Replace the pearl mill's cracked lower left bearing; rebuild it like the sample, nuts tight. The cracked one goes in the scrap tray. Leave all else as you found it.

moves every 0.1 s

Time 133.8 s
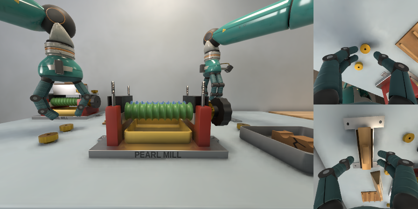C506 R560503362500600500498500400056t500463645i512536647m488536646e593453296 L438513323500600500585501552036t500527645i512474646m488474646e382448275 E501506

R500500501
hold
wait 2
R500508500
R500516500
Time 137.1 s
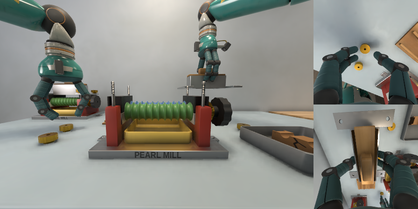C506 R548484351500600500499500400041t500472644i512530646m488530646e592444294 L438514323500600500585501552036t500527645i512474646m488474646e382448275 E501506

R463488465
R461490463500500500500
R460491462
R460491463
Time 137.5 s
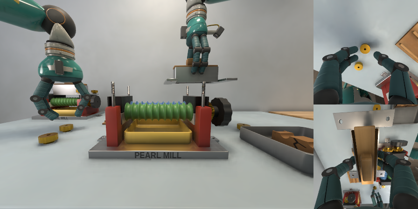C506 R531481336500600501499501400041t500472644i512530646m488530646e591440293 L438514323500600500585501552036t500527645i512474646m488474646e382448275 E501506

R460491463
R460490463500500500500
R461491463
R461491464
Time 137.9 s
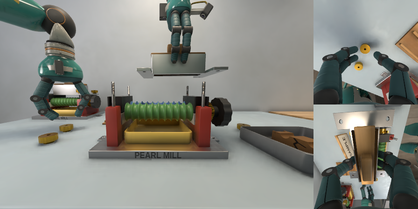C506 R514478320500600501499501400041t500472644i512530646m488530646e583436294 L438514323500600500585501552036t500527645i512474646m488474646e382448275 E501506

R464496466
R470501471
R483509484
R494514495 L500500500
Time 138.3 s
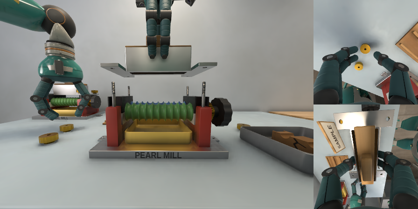C506 R503480310500600501499501400041t500472644i512530646m488530646e575434295 L438514323500600500585501552036t500527645i512474646m488474646e382448275 E501506

R501512500500501500500
R501506501
R500501500
R500500500
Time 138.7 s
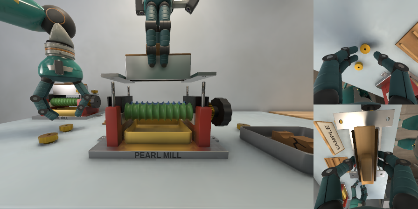C506 R503483310500600501498501400041t500472644i512530646m488530646e575436296 L438514323500600500585501552036t500527645i512474646m488474646e382448275 E501506

hold
hold
hold
R500499500499500501500
R500501500
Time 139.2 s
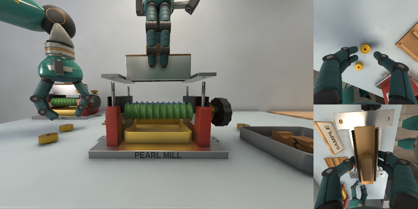C506 R503483310500600501498501400041t500472644i512530646m488530646e576436296 L438514323500600500585501552036t500527645i512474646m488474646e382448275 E501506

R501503500499500501500
R501504500499500501500
R500504500
R500504500e501499499
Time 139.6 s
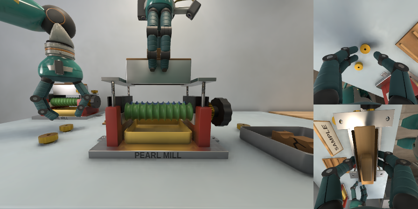C506 R503485311498600499498499400041t500472644i512530646m488530646e577438297 L438514323500600500585501552036t500527645i512474646m488474646e382448275 E501506

R500504499
R500503499
R499502500
R500503500
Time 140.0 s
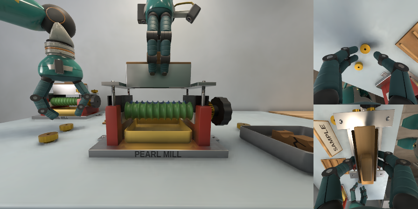C506 R503487311498600499498499400041t500472644i512530646m488530646e577437297 L438513323500600500585501552036t500527645i512474646m488474646e382448275 E501506

R500504500
R500504500
R500504500
R500504500
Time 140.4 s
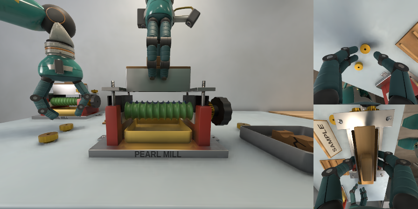C506 R503489311499600499498499400041t500472644i512530646m488530646e577438297 L438513323500600500585501552036t500527645i512474646m488474646e382448275 E501506

R500504500
R500503500
R500502500
hold
R500499500
hold
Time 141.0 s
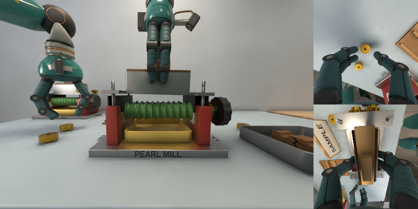C506 R503491311498600499498499400041t500472644i512530646m488530646e577439297 L438513323500600500585501552036t500527645i512474646m488474646e382448275 E501506

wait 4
R499499501
R499500502
R499500499
R500500496
R501500499
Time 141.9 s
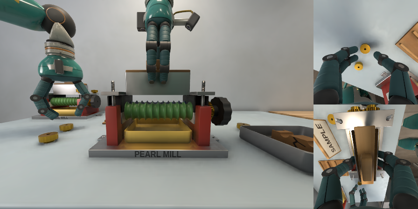C506 R503491310498600500498500400041t500472644i512530646m488530646e577439297 L438513323500600500585501552036t500527645i512474646m488474646e382448275 E501506

R502499503
R499498501
R497499498
R498499499
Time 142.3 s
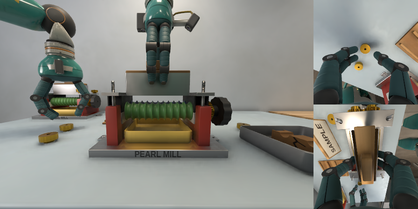C506 R503491310499600499498499400041t500472644i512530646m488530646e577439298 L438513323500600500585501552036t500527645i512474646m488474646e382448275 E501506

R500500500
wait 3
R500502500t500518494i500485496m500485496
R500503500t500499500i500499500m500499500
Rt500498500i500501500m500501500
Rt500498500i500503500m500503500
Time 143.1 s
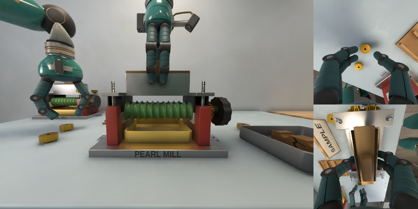C506 R503492310498600500498499400046t500469645i512532646m488532646e577440298 L438513323500600500585501552036t500527645i512474646m488474646e382448275 E501506

R500501501t500497500i500504500m500504500
R500498500t500494500i500505500m500505500
R501488500t500494501
R501477500500499500500i500502500m500502500
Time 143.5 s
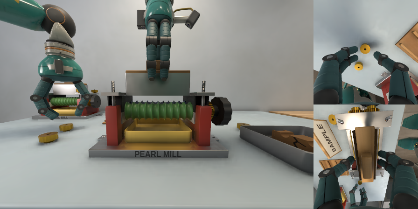C506 R503488311498600499498499400056t500464645i512536646m488536646e577439297 L438513323500600500585501552036t500527645i512474646m488474646e382448275 E501506

R501468502500495500500
R503465504500490500500t500501500
R508471508501483500500t500505500i500497500m500497500
R513481514501476500500t500503500
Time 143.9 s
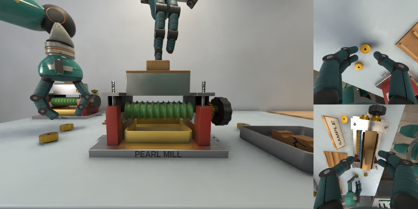C506 R506475313499600500518500402053t500465645i512536646m488536646e577434295 L438513323500600500585501552036t500527645i512474646m488474646e382448275 E501506

R518492520500470500500t500507499i500494500m500494500
R521502524500467500500t500516496i500487498m500487498e511506500
R524509527501465500500t500502500i500498500m500499500e513507500
R524511527501464500500t500510499i500492499m500492499e513508500
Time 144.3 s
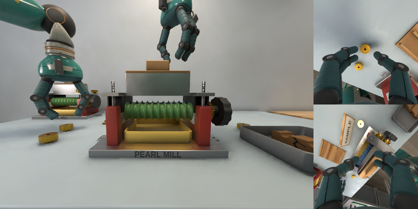C506 R515476323499600499562500422037t500474644i512528646m488528646e581437296 L438513323500600500585500552036t500527645i512474646m488474646e382448275 E501506

R524515526501465500500t500495502i500501501m500501501e512510501
R522517525501467500500t500498501i500499501m500498501
R520522522501470500500
R518526519501474500500t500499500m500501500
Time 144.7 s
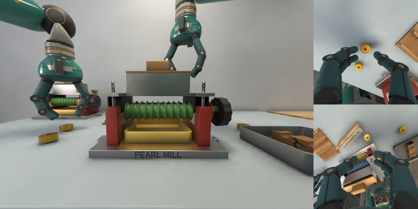C506 R524485334500600500591500458038t500472645i512527647m488527647e586443296 L438514323500600500585501552036t500527645i512474646m488474646e382448275 E501506

R513532515500480500500t500504499i500497499m500498499
R509538511500485500500t500499500i500499500m500499500
R505544506501492500500t500503500i500496499m500497500
R503546502501497500500t500499501i500500501m500500501
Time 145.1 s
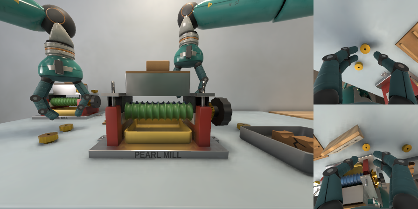C506 R528502338500600500597500476034t500474645i512525646m488525646e590452298 L438513323500600500585501552036t500527645i512474646m488474646e382448275 E501506

R501538501
R500527500i500501500
R499515499t500499500
R500507500
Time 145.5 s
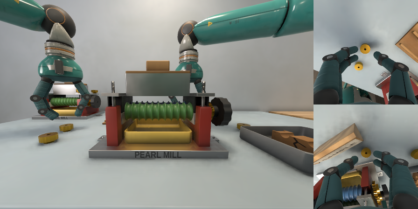C506 R528512338500600500597500476036t500473646i512525647m488526647e591459298 L438513323500600500585501552036t500527645i512474646m488474646e382448275 E501506

R500503500
hold
R500500500
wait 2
R500507500 L500508500
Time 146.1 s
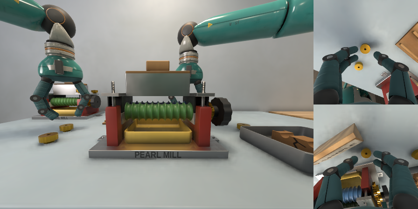C506 R528513338500600500597500476036t500473645i512526646m488526647e591459298 L438513323500600500585501552036t500527645i512474646m488474646e382448275 E501506

R500515500 L500516500
R500519500 L500519500
R500516501 L500517500
R499511500 L500512500
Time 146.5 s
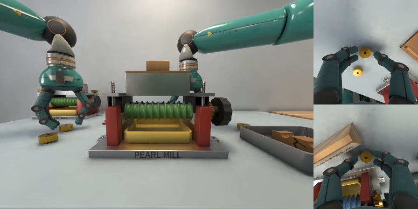C506 R528519338500600500597500476036t500473645i512526646m488526647e592462299 L438521323500600499585501552036t500527645i512474646m488474646e382451276 E501506

R499507500 L500507500
R500503500
hold
Rt500504500i500496500m500495500 Lt500496500i500503500m500503500
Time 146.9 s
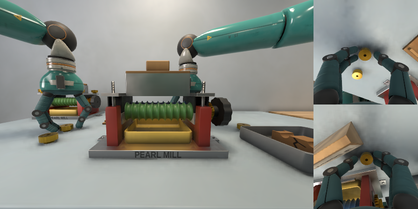C506 R528521338500600500597500476036t500473645i512526646m488526647e592463299 L438522323500600500585501552036t500527645i512474646m488474646e382452276 E501506

Rt500505500m500494500 Li500504500m500504500
Rt500505500i500496500 Lt500496500
Rt500505500i500496500m500494500 Lt500496500i500504500m500504500
Rt500505500i500496500 Lt500496500i500504500m500504500
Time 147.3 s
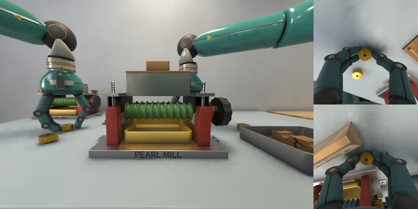C506 R528521338500600500597500476026t500478645i512521646m488520647e592463299 L438522323500600500585500552028t500523645i512478646m488478646e382452276 E501506

Rt500502500i500499500m500499500 Lt500496500m500504500
Rt500511496i500492498m500491497 Lt500496500i500504500m500504500
Rt500521490i500485494m500483493 Lt500486495i500510497m500509497
Rt500523489i500482493m500481492 Lt500473487i500521492m500520492
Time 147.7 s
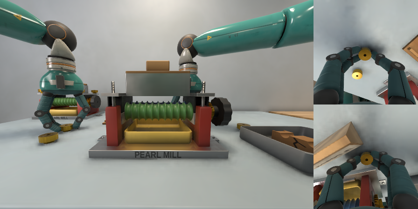C506 R528521338500600500597500476021t500481645i512519646m488518647e592463299 L438522323500600500585500552022t500520645i512480646m488481646e382452276 E501506

Rt500522490m500481492 Lt500469482i500525489m500524489
Rt500521491 Lt500474486i500523490m500520491
Ri500482493 Lt500475488m500521492
Rt500522490 Lt500477489i500523491m500520492
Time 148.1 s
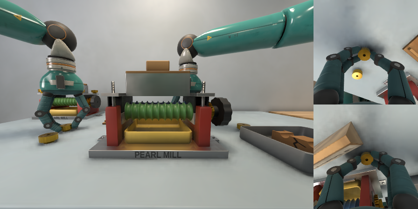C506 R528521338500600500597500476019t500482644i512519646m488518646e592463299 L438522323500600500585500552019t500517644i512480646m488482646e382452276 E501506

hold
R500498500 L500498500t500477489i500522491m500519492
R500491500 L500491500t500478490m500519493
R500482500 L502481500i500521492m500518493
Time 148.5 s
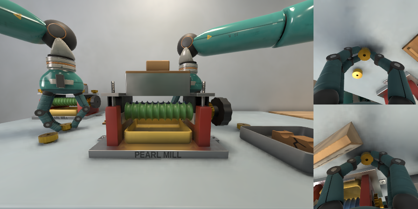C506 R528520338500600500597500476019t500482644i512519646m488518646e592463299 L438521323500600500585501552019t500517644i512480646m488482646e382451276 E501506

R500471500e499483498 L511473499501502500500t500479490
R500462499 L521468499501504500500
R500456498 L531468499500505500500t500479491i500520492m500517493
R499454496 L538468500499506500500e523486519
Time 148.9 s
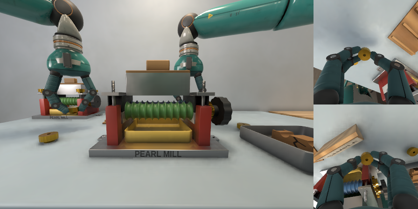C506 R528504338500600500597500476019t500482644i512519646m488518646e591454298 L447508323500600501588500548019t500517644i512480646m488482646e386447279 E501506

R497457489500502500500 L541469499500507500500e528483520
R494460481500504500500 L542470499500507500500e529484519
R492464474500504500500i500481492m500480492 L542470498500506500500t500480491i500519493m500516494e531485518
R491470472500504500500 L541470498500506500500e531486516
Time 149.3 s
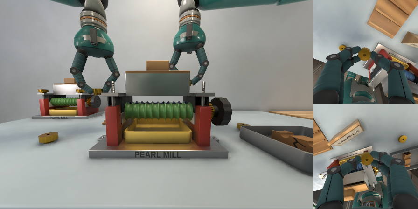C506 R526487330500600501596500472019t500482644i512519646m488518646e590446296 L464495322499600500592500539019t500518645i512481646m488483646e399440288 E501506

R493482476500504499500 L541469499500507499500t500481492e534485515
R495495484500503499500 L539472500500507499500
R497507492 L532482500500505500500
R499513497 L523494499500503500500
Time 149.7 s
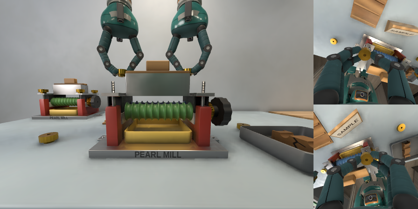C506 R523484323501600501595500468019t500482644i512519646m488517646e590443295 L480484322500600500595500530019t500518645i512481646m488483646e412435293 E501506

R500511500 L512506499500502500500i500518493m500514495
R500506500500500501500 L503513500
L500512500t500481492i500517493
R500501500 L499507501t500482492
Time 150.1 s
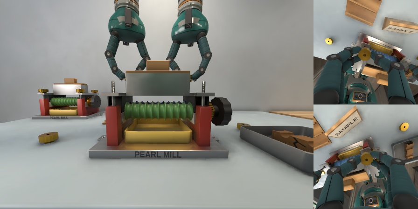C506 R523487322500600501595500468019t500482644i512519646m488517646e591445295 L484488322500600500596500528019t500518645i512481646m488483646e415436295 E501506

hold
hold
hold
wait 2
R499501500500500499500 L501501499
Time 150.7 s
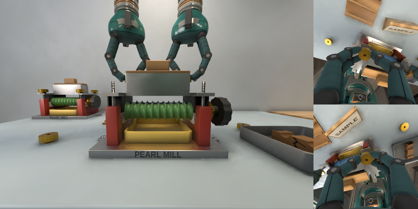C506 R523487322500600501595500468019t500482644i512519646m488517646e591445295 L483488322500600500596500528019t500518645i512481646m488483646e414437295 E501506

R499503500500500498500 L501504499500500501500
R499504500 L500505500
R500504500 L500505500
R500505500 L500505500
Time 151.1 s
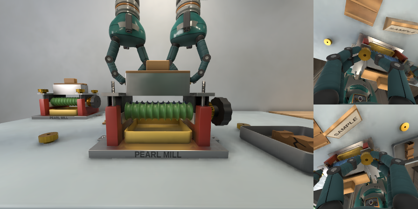C506 R523489322502600501595499468019t500482644i512519646m488517646e590445295 L483491322499600500596501528019t500518645i512481646m488483646e415437295 E501506

R500505500 L500506500
R500505501 L500506500
R500504500 L500505500
R500505500 L500505500
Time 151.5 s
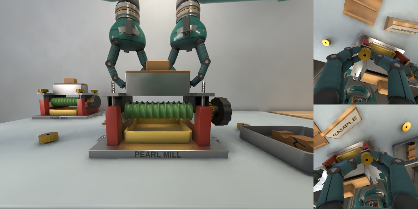C506 R523491323502600501595499468019t500482644i512519646m488517646e590446296 L483493322499600500596501528019t500518645i512481646m488483646e414439296 E501506

R500505500 L500506500
R500505500 L500506500
R500504500 L500505500
R500505501 L500505500
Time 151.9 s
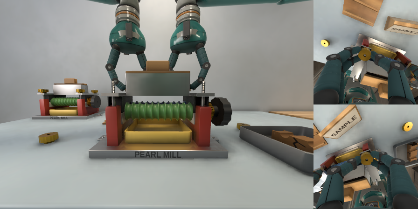C506 R523493323502600501595499468019t500482644i512519646m488517646e591447296 L483495322499600501596501528019t500518645i512481646m488483646e414439296 E501506

R500505501
R500499501 L500500500t500480491i500518493m500515495
hold
hold
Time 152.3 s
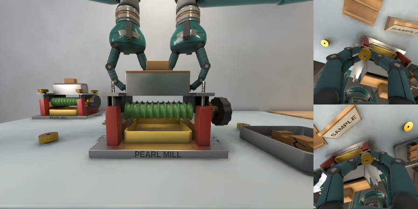C506 R523493322502600501595499468019t500482644i512519646m488517646e591448296 L483494322499600500596501528019t500518645i512481646m488483646e414439296 E501506

hold
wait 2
R500498501500500501500t500514495i500488496m500488496 L500499501t500487495i500511496m500509497
R501497501499500502500t500502499i500498499m500498499 L499498501500500499500t500498500i500502500m500502500
R501497501t500499500i500501500m500501500 L499498501t500501500i500499500m500499500
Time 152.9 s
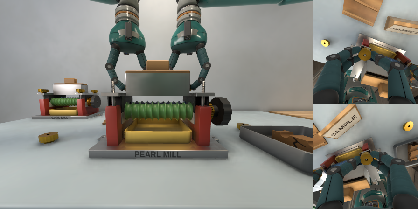C506 R523493323500600500595500468022t500480645i512519646m488518646e591448296 L483494322500600500596500528021t500520646i512480646m488482646e414439296 E501506

R501497501 L500498502
R506498500t500500499i500501500m500501500 L503500506t500501499i500499499m500499499
R512500501t500499500i500502500m500501500 L506501511t500501499i500498499m500498499
R518502509t500501499i500501500 L505501520i500498500
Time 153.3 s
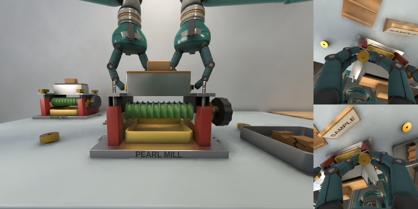C506 R526493323500600500595500468030t500473646i512521646m488520646e594448295 L485494325500600500596500528028t500521645i512479645m488473647e416440297 E501506

R519502517 L501501526i500499500m500505499
R500502519t500508498 L488501511i500501500m500510498
R479501514m500502500 L477500490i500501500m500510498
R475500497t500501500i500501500 L484500479t500501501i500500501m500502500
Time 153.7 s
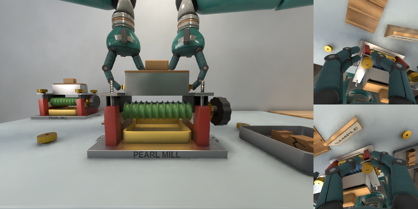C506 R523493329500600500595500468025t500480644i512521646m488521647e590449297 L478494326500600500596500529025t500522645i512479646m488481645e412441296 E501506

R485500480t500498501m500502500 L501501476t500502501m500498501
R491500471t500497501m500498499 L509500475i500499501m500497501
R492500471m500492498 L507501472e498493496
R503498477m500491498 L510500485499501500500
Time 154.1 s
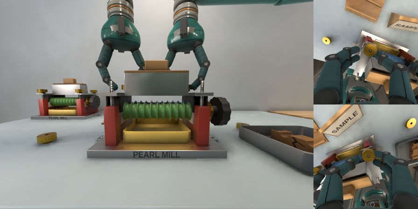C506 R520493319500600500595500468031t500477645i512527647m488524646e589448297 L481494317500600501596500528032t500527646i512478647m488478646e410439294 E501506

R515499488m500497499 L518500501t500494498
R518501506 L514501517t500498499m500499500
R512501519i500499500m500501500 L502500527
R513501525m500501501 L496500532
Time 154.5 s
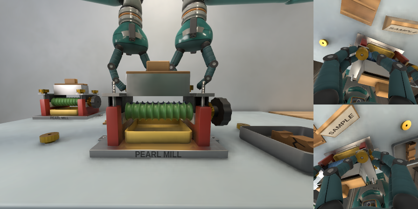C506 R526493322500600500595500468034t500471646i512522646m488522646e594449295 L485494324500600499596500528033t500523645i512474647m488473647e416440297 E501506

R516502525t500506499e504500498 L496501531i500506499
R501502522t500507499 L487501513i500502499m500507499
R479500515 L478500490m500507499
R475500497t500501500 L484499479t500501501m500502500
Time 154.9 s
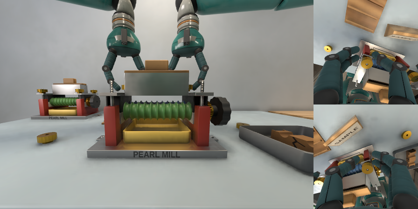C506 R523493330500600499595500468028t500477645i512522646m488523647e590449297 L479494326500600500596500528029t500523645i512478646m488478646e412441296 E501506

R485499480t500499500 L500500476i500499500
R492500471i500501500 L508500475m500499500
R493500470m500491498 L506501473t500496499
R503499478m500491498 L511500486t500493498e507494501
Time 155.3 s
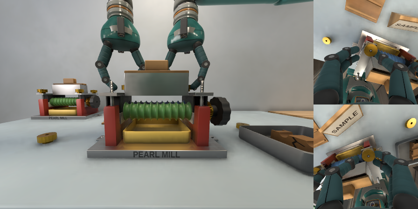C506 R520493319500600500595500468032t500476646i512527647m488524647e589448297 L481495317500600500596500528033t500527646i512477646m488477647e410440294 E501506

R515499488i500496500m500497499 L519500502t500493498
R518501506m500501500 L515500517t500497499
R513501519m500501500 L502501526t500501500
R513501525 L496501532i500506499
